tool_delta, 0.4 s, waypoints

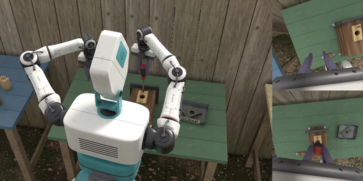R 45 1191 1402, 0 100 1, 92 0 -39, 29. L -232 1232 1385, 0 100 0, 96 0 -29, 46. Base. Camera 1489, 0 69 73, 100 0 0

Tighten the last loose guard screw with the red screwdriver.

R500501504500499604471 L500500500 B500500500
